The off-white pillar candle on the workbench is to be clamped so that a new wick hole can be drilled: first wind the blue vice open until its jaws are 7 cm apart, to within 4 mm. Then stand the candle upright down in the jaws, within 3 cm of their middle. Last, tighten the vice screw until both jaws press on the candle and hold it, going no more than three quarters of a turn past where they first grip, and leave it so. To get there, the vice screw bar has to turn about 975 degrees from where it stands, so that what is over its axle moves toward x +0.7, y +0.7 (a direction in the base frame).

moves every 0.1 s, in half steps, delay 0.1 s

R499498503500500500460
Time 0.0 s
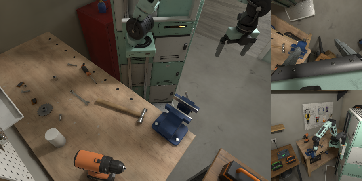C553 R609625395500600500600500506110e540534433

R498504501500496504460
R494512499504488510460
R492520498505480516500
R488526496506474520500
R488530496505470523460
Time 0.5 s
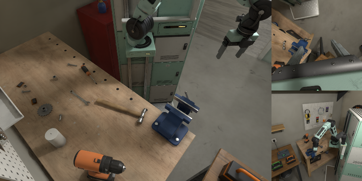C553 R608628395492600502598508516074e543536431

R487530494506468525460
R487528494508468524460
R487528494508468524470
R487528494506468525500
R487530494506468525500
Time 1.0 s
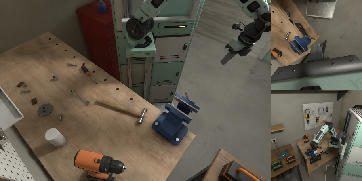C553 R605636393471596503586525543000e552542425

R487530494508470524500
R487528494508470524500
R489528493508468524500
R487528491506468525500
R487528491506468525500
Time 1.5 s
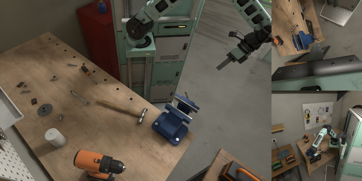C553 R601643391451587498564538567000e561550421

R487526491507470522500
R487526491508468524500
R487526491508468524500
R490528492508468524500
R489528490508470524500
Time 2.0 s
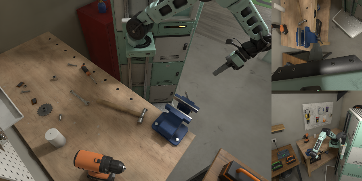C553 R598651388436576487534543584000e569558419

R490526492508470524500
R489526490508468524500
R490526492508468524500
R490528492508468524500
R492526491509468522500
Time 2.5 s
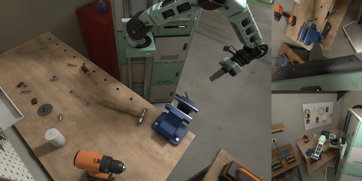C553 R596658385427562473501540592000e576565419

R491526489509468522500
R491526489508468524500
R492528491508468524500
R492528491509468522500
R492526491509470522500
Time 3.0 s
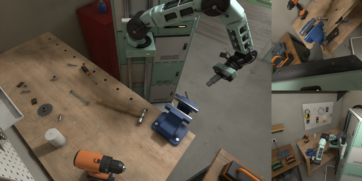C553 R594665382425550456467529590000e581572420

R494526490509470522500
R494528490509468522500
R494528490509468522500
R495528492509468522500
R496524493507472519500
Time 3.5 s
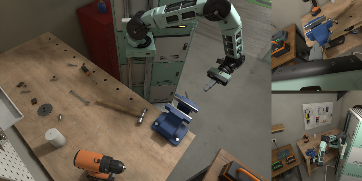C553 R592672379430539440439512579000e585578421

R496520493505476516500
R497514495506482513500
R498510497504488510500
R497506499503492505500
hold
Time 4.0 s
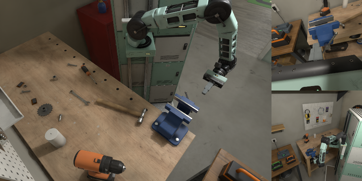C553 R592677378437534430426500567000e588582422

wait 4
R499498503
hold
hold
R499502498
R493520478
R484544456
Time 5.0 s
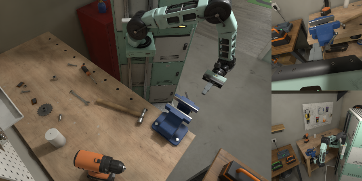C553 R591678377438535430425500566000e588582422

R473568442
R469586446
R466598469e512582466
R467602500
R452586533
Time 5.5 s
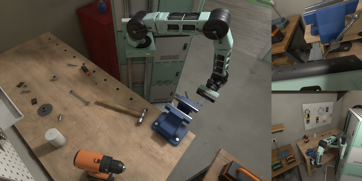C553 R585698366437534430426500567000e590597414

R436562557
R423520572
R418484576
R432440564
R454408543
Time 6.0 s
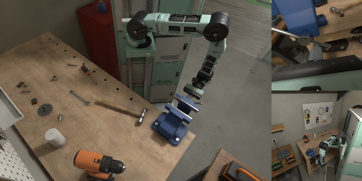C553 R569705380438535429425500566000e593602418

R492392510e467400504
R523396481e462412496
R555418452
R574456434
R580504431
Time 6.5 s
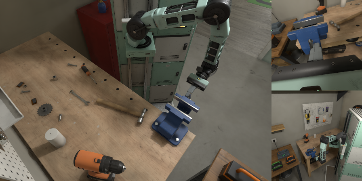C553 R573684377437535430425499567000e586582419

R575544436
R553580457
R524602485
R487602520
R458590545
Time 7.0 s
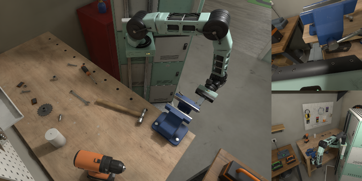C553 R584699367436533431426499567000e590598415

R434552568e510522512
R423510577
R426462570
R437426561
R470398528
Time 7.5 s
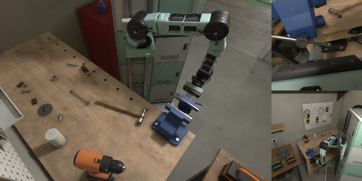C553 R569703382438535429425500566000e593601418

R503392498
R538406467
R564434443
R578480432
R580522431
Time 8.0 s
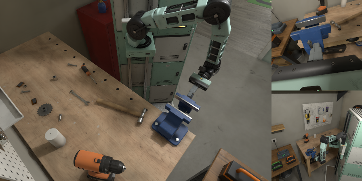C553 R575683377437536431426499567000e586581419

R565564445e523586473
R544592468
R503606505
R473600531
R444574557
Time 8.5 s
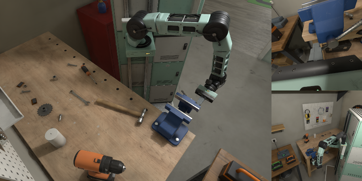C553 R584701369437533430426499567000e591600415

R427534572
R424484574
R429446571e492436517
R452412547e478410509
R487394513
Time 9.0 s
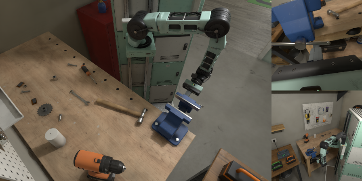C553 R569701384438535429425500566000e593599420

R522398479
R547412461
R555444479
R549472514
R531480549
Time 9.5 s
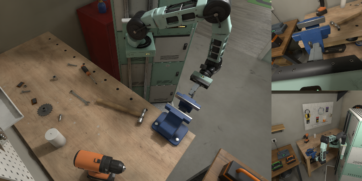C553 R577681381437535430425500567000e586580420

R514474560
R503480543
R500492519
hold
hold
hold
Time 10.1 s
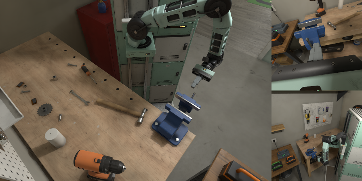C553 R580678390438535430425500567000e587578426

R493474504500500500540
R484448505500500500540
R458432498502500499540
R433436488503500498540
R411448475502502496540
R404468468504504495540
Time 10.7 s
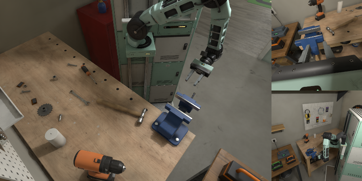C553 R572666389438536430425500566040e579565426

R400484461506506494518e445458466
R399496460506506494500
R400502457507508493500
R401506456507508493500
R400510454507508493500
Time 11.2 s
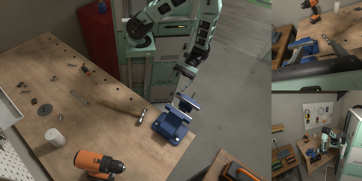C553 R547663379437543435428500570088e565554419

R401512456507508493500
R401512456507510493500
R404514456507510493500
R402514457506510491500
R401512459506510491500
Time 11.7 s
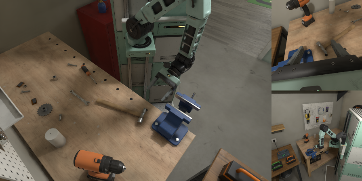C553 R521666367435551443434499575088e553551408

R397510461506510494500
R398508462504510495500
R398506465502510496500
R397502468501510497500
R396500471501508497500
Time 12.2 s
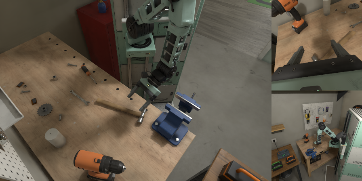C553 R495669356433557452441500581088e538551397

R395500472499508498500
R396500473500508500500
R396500473500508500500
R395498472500506500500
R393500473500506500500
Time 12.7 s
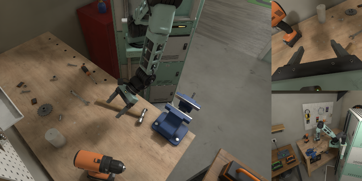C553 R468670348430558457447500585088e523553389

R395502472
R395504469498502501500
R397504468498502501500
R397504468
R398506465
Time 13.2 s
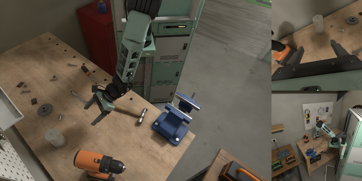C553 R441671340429557460451500587088e507557383

R400508466500496500500
R417508470
R433508476500496500500
R457506480
R470504486
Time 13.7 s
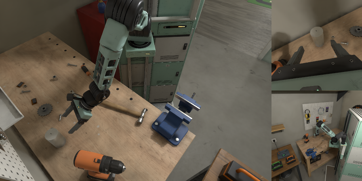C553 R416674331430558459449499586088e490565379

R486500492497498499500
hold
hold
hold
R502498503
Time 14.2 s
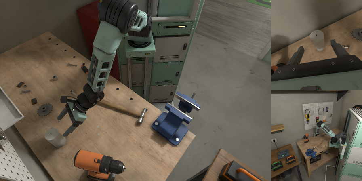C553 R413674330430557457448500585088e487566379

R494506499
R479520492
R462536481
R448546474
R447546472
R453538475
